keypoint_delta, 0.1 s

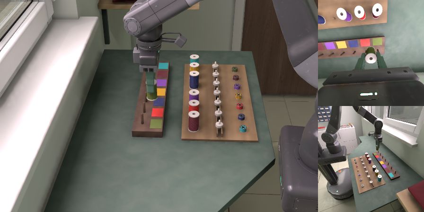R -38 672 1081, 0 100 0, -7 0 -100, 31. Camera 813, -1 57 82, 100 2 0

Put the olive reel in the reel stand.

R476514476499501495500501504
